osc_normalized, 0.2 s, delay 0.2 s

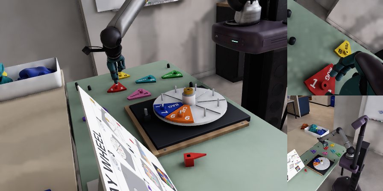R 593 -166 57, 0 1 -100, -18 -98 -1, 30, tips 15 24 125, 23 69 125, 6 70 126, -10 41 66, -21 40 59. Base. Camera 758 813 448, -25 -86 -45, -93 34 -12

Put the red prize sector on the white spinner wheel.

[0.000, 0.004, -0.005, 0.000, 0.000, 0.000, 0.37, 0.000, 0.000, 0.000, 0.000, 0.000, 0.000, 0.000, 0.000, 0.000, 0.000, 0.000, 0.000, 0.000, 0.000, 0.000, 0.000, 0.000, 0.000]
